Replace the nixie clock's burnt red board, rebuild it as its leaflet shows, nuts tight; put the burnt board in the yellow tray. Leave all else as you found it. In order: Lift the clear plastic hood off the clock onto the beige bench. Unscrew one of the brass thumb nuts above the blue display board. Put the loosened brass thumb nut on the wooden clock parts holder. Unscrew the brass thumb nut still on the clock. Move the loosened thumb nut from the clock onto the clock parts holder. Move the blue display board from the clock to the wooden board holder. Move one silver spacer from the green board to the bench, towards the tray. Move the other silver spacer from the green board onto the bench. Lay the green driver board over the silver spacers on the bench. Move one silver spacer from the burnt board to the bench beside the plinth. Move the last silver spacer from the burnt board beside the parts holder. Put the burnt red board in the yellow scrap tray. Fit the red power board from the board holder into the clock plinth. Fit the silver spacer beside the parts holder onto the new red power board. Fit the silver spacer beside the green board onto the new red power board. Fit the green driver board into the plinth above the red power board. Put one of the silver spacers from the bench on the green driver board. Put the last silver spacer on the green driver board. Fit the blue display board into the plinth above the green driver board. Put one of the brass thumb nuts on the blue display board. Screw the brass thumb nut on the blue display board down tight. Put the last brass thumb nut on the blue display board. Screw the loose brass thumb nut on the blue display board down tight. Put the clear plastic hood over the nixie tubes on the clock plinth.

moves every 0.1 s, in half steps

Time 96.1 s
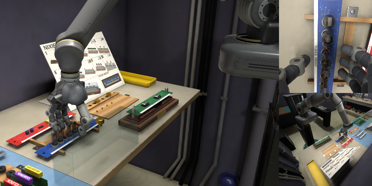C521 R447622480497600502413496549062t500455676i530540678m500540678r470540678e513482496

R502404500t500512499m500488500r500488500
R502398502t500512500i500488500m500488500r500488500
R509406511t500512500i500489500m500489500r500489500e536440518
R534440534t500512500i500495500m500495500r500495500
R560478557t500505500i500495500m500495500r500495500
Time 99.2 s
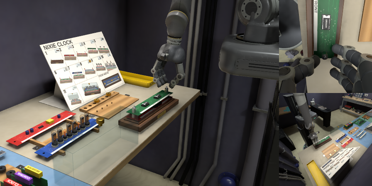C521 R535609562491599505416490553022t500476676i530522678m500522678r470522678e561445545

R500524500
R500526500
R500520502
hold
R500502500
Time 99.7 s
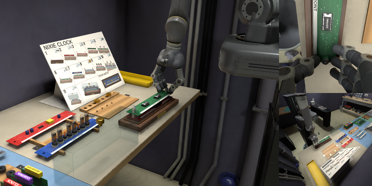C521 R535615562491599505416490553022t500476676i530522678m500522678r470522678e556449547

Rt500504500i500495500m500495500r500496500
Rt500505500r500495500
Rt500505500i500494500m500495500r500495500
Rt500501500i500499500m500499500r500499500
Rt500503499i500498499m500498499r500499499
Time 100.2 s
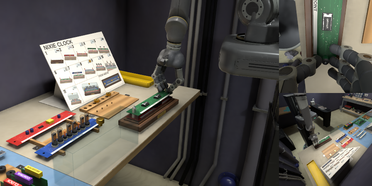C521 R535615562491599505416490553014t500480676i530516678m500518679r470517678e556449546

Rm500497499r500499499
Rt500504498i500498499r500498499
Rm500497499r500499500
Rt500503499
hold
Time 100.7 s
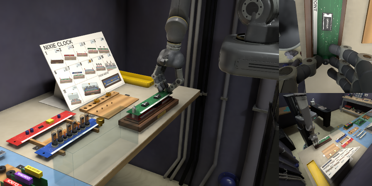C521 R535615562491599505416490553012t500482675i530515677m500518678r470516677e556449546

Rm500496499
R500496500
R500480500
R500460500
R500444500
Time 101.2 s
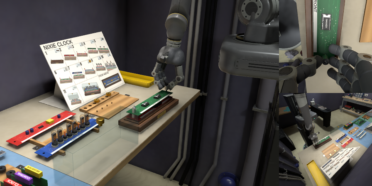C521 R535610562491599505416490553012t500481675i530515677m500517678r470516677e560445545

R501442506
R502468536
R502500571e537514550
R502528591e520536573
R504546595e507550579
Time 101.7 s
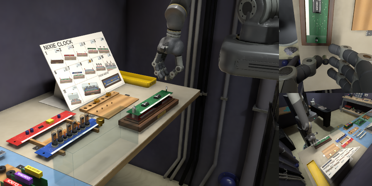C521 R536605575491600505416490553012t500481675i530515677m500517678r470516677e572444552

R504552593e504556577
R504552593e506558573
R506552593
R506554591
R504556575
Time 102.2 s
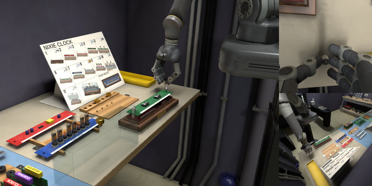C521 R537620601492600504416491553012t500481675i530515677m500517678r470516677e576461573

R502554555
R499542528
R499528508t500502500m500497499
R500514500t500501500m500499500
Rt500499500i500501500m500501500r500501500
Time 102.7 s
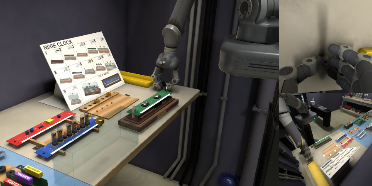C521 R537630609491600505416490553013t500481676i530515677m500517678r470516677e574471580

Rt500498500i500503500m500502500r500503500
Rt500496500i500504500m500503500r500504500
Rt500495500i500505500m500504500r500505500
Rt500493500i500506500m500505499r500505500
Rt500493501i500505501m500503500
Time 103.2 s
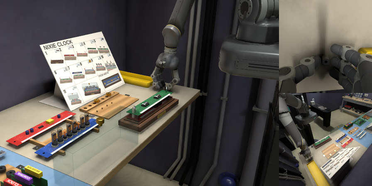C521 R537630609491599505416490553022t500477675i530520677m500522678r470521677e574471580

Rt500494501r500502501
R500500500t500495501
hold
hold
R500474498t500499500i500499500m500498499r500499500
R497448490t500503499i500498499m500497499r500498499
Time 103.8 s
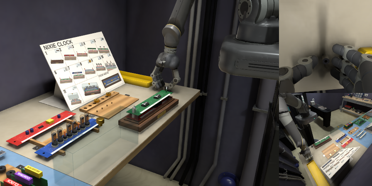C521 R537628609491599505416490553028t500472676i530523678m500523678r470523678e575469579

R486444460t500505499r500498499
R474454427t500503500i500499500m500499500r500499500
R466464410t500501500r500499500
R466472406t500501500i500499500m500499500r500498500
R466476406t500500501i500501500m500501500r500501500
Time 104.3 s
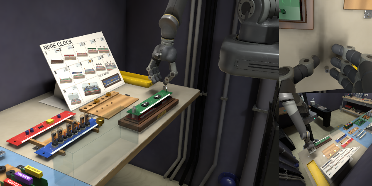C521 R530616590491599506416490553022t500476675i530521678m500521678r470521678e568456564

R466476406m500501500
R466476404
R464478403
R465486401
R467492402
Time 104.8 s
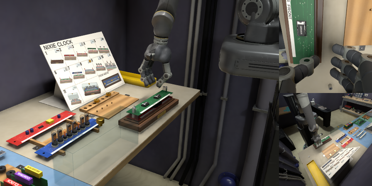C521 R521610563491599506416490553023t500475676i530522678m500522678r470522678e556448544

R465496401
R465498401
R465500401
R465500401
R465500401
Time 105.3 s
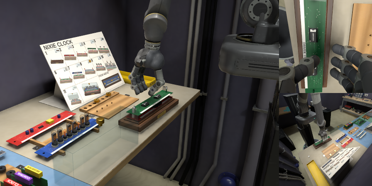C521 R511609535491599505416490553023t500475676i530522678m500522678r470522678e544446523

R466500404
R466500404
R466500406
R472500422e492504449
R480500445e496504467
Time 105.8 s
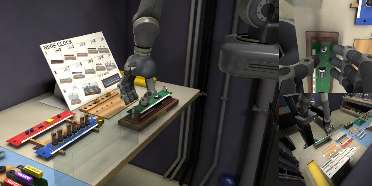C521 R501609509492599506416490553023t500475676i530522678m500522678r470522678e540447503

R491500473e498502486
R499500492e498500498
Re500500504
hold
R500502500
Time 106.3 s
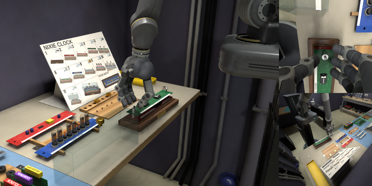C521 R500609506491599505416490553023t500475676i530522678m500522678r470522678e539447501

R500512502
R500524502
R498524502
R500518500
R500510500
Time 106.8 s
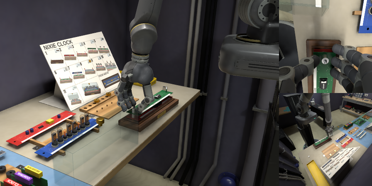C521 R500614506492600505416490553023t500475676i530522678m500522678r470522678e535451500

hold
hold
Rt500505499i500497500m500496500r500496500
Ri500496500
Rt500505500i500496500m500496500r500496500
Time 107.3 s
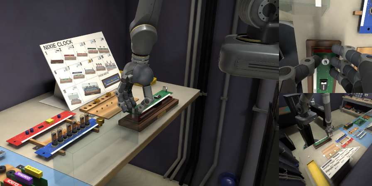C521 R500615506491599505416490553018t500478676i530520678m500520678r470520678e535451500

Rt500504500i500496500m500495500r500496500
Rt500504500i500496500r500496500
Rt500501499i500500499m500499500r500499500
Rt500503499i500500499m500499499
Ri500501500
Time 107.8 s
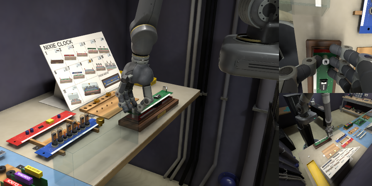C521 R500615506491599505416490553013t500481676i530517677m500518678r470516678e535451500

Rt500504499i500499501m500497499r500499500
hold
hold
R500480500m500496499
R500458500
R502444500
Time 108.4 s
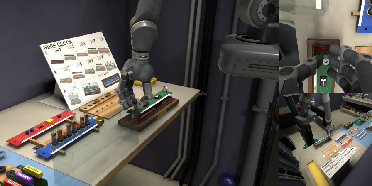C521 R500612506491599505416490553012t500482676i530516678m500518678r470515678e538448501

R503440506i500499499
R510456537
R518478570
R524504591
R527524600
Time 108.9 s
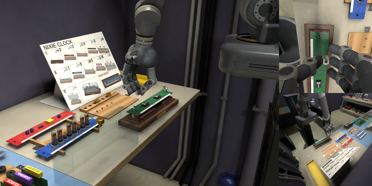C521 R504601519491599505416490553012t500482676i530515677m500518678r470515678e548441511

R529530600
R529530598
R529530600
R529530600
R527530598
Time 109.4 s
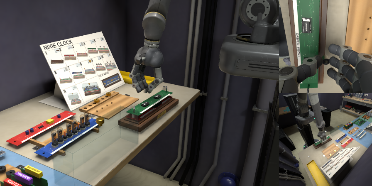C521 R512610547491600505416490553012t500482676i530515677m500518678r470515678e547447533

R527530598
R529532600
R529532600
R527532598
R526532593
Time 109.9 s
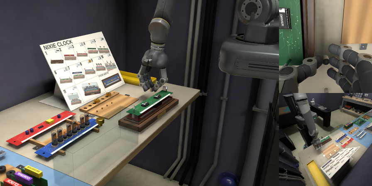C521 R519618572491600505416490553012t500482676i530515677m500518678r470515678e553457555

R524540577
R516548556
R509540529
R501526508t500502500
R500512500t500501500m500499500
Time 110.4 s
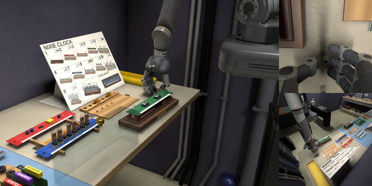C521 R524630588491600505416490553012t500482676i530515677m500518678r470515678e555467567

Rt500499500i500501500m500501500r500501500
R500500498t500498500i500503500m500502500r500503500
Rt500496500i500504500m500503500r500504500
Rt500495500i500505500m500505500r500505500
Rt500493500i500505501m500504500r500506500
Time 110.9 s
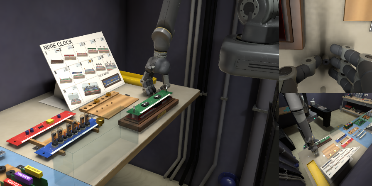C521 R524630588491599505416490553018t500480676i530518677m500521678r470518678e554467567

Rt500493500i500504501
Ri500503501
Rt500496500
Rt500497500
Ri500501500
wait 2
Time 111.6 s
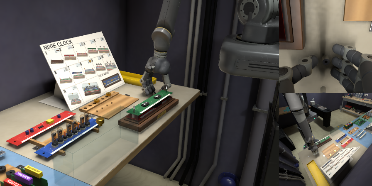C521 R524630588491599505416490553028t500472675i530523678m500524679r470524678e554467567

R500476498t500489500i500510500m500509499r500510500
R499450494t500478500i500518500m500518500r500518500e532460487
R497434472t500484500i500517500m500517500r500517500
R494432447498500498500t500492500
R490436430
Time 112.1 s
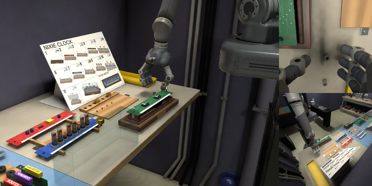C521 R523617582492600505416490553062t500455676i530541678m500541678r470541678e560456560

R491444422498500498500
R489462414498500496500
R488480408496498496500
R487496404
R489506404498500498500
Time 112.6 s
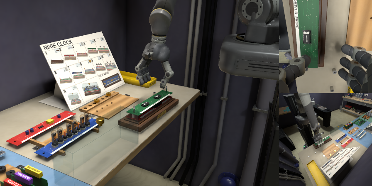C521 R520608557494600504415493553064t500455676i530542678m500542678r470542678e556446542

R489510404498500496500
R488508408496500496500
R490508426
R494506449
R499504474
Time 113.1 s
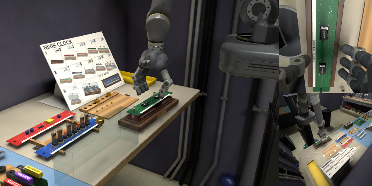C521 R517610535497600502415496553064t500455676i530542678m500542678r470542678e546446527

hold
R500500500
hold
R500504500
R500520500
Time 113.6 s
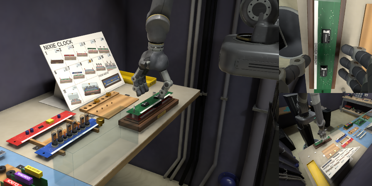C521 R517611534496600502415496553064t500455676i530542678m500542678r470542678e546446527

R500538502
R500538500
R500528500
R500514500
R500504500
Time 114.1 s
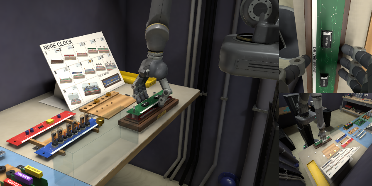C521 R517619534497600502415496553064t500455676i530542678m500542678r470542678e538453528

hold
Rt500504500i500496500m500496500r500496500
Rt500505500i500495500m500495500r500495500
Rt500505500i500495500m500495500r500495500
Rt500505500i500495500m500495500r500495500
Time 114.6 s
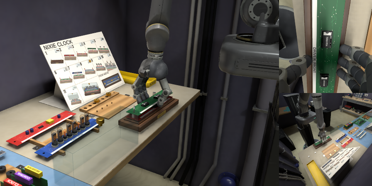C521 R517619534496600502415496553055t500459676i530538678m500538678r470538678e538453527

Rt500505500i500495500m500495500r500495500
Rt500503500i500498500m500498500r500499500
Rt500511498i500495499m500495499r500496499
Rt500518495i500492498m500492498r500492498
Rt500520495i500491498m500491498r500491498
Rt500521495i500489498m500489498r500489498
Rt500520495
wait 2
R500486500
R500472500
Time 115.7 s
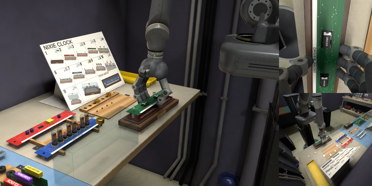C521 R517618534497600502415496553050t500462676i530536678m500536678r470535678e539452527

R500464500
R500462500
R500452500
R501442506
R508452539
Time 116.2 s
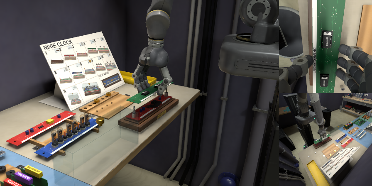C521 R517605535496600502415496553050t500462676i530536678m500536678r470535678e551442527

R514472572
R516494592498502498500
R517510599e525516569
R519516599e522522571
R521516599
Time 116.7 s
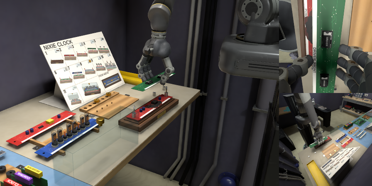C521 R521603556497600501416497554050t500462676i530536678m500536678r470535678e561444543

R520524595
R518532593
R518538591
R518544591
R516546588502502502500
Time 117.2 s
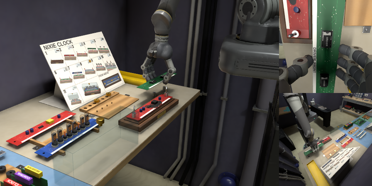C521 R527613585497600501416497554050t500462676i530536678m500536678r470535678e565455561

R515548582
R512556558
R509558531
R503546512
R500526502t500515496i500491498m500491498r500492498
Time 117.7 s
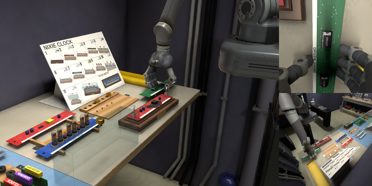C521 R530628599496600501416496554050t500462676i530536678m500536678r470535678e564468574

R500510498t500505499i500497499m500497499r500497499
Rt500499500i500501500m500501500r500501500
R500500500t500498500i500502500m500502500r500502500
Rt500497500i500503500m500503500r500503500
Rt500496500i500504500m500504500r500504500
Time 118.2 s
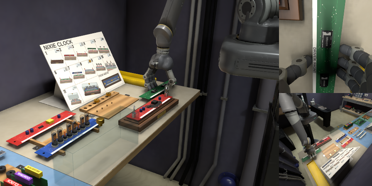C521 R530629599496600502416496554056t500459676i530538678m500538678r470538678e563469574

Rt500495500i500505500m500505500r500505500
Rt500497500
hold
hold
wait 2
R500474500
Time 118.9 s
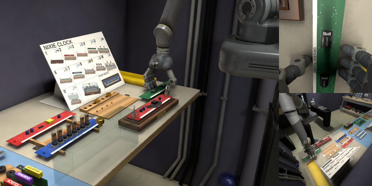C521 R530629599496600502416496554063t500455676i530542678m500542678r470542678e563469574

R500444498t500504500i500496500m500496500r500496500
R500420496t500512500i500488500m500488500r500488500
R501412488i500488500m500488500
R507436456500500500500t500512500i500487500m500487500r500488500
R511466421502498502500t500512500i500489500m500489500r500489500
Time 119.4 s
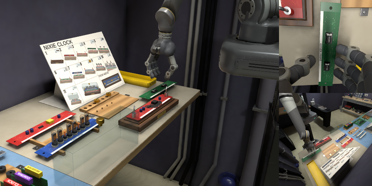C521 R531610592496600503416495554037t500468676i530528678m500528678r470529678e570454564

R513488403502498504500t500503500i500498500m500498500r500499500
R513498399502500504500t500509498i500495499m500495499r500495499
R515504401502500504500t500501500i500499500m500499500r500499500
R513510405502498502500t500507498i500495499m500495499r500495499
R510522429502498502500t500501501i500498500m500498500r500498501
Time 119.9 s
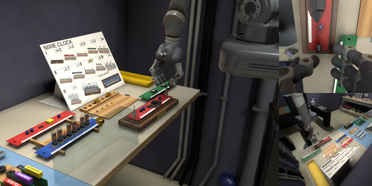C521 R534610565492599505416490553023t500476675i530523678m500522678r470523677e563446548

R507530456t500504499i500497499m500497499r500498500
R504522482t500510497i500494499m500494499r500495499
Rt500499501i500500501m500501500r500499500
Ri500502501m500502501
Rr500502501
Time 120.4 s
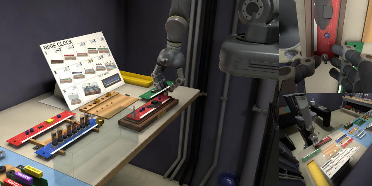C521 R535614562491599505416490553019t500478675i530521678m500521678r470521678e556448546

R500502500
R500512500
R500524500
R500526500
R500518500
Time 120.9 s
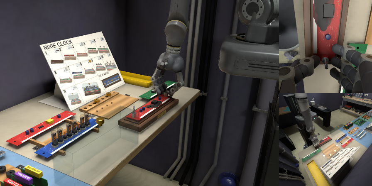C521 R535619562491599505416490553022t500476676i530522678m500522678r470522678e552452548

R500508500
hold
hold
Rt500504500i500495500m500496500r500496500
Rt500505500m500495500r500495500
Rt500505500i500495500m500495500r500495500
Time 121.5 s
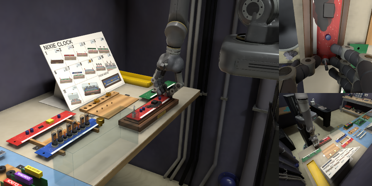C521 R535619562491599505416490553016t500479676i530518678m500518678r470518678e551453548

Rt500502500i500499500m500499500r500499500
Rt500503499i500498499m500498499r500498499
Rt500504498i500498499
Ri500498499m500497499r500498499
Rt500503499
Rr500499500
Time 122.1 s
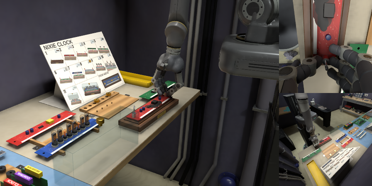C521 R535619562491599505416490553013t500481675i530515677m500518678r470515677e551453548

hold
hold
R500482500
R500464500
R500456500
R500454500m500497499
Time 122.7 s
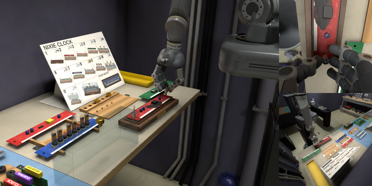C521 R535613562491599506416489553013t500481675i530515677m500518678r470515677e557447546

R500448500
R502448502
R510464517
R518492534
R525532549
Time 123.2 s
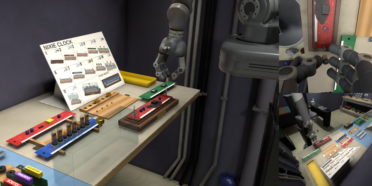C521 R537603566491599506416489553013t500481675i530515677m500518678r470515677e570441544

R528566553
R530578556
R530578552
R526572541
R517562530
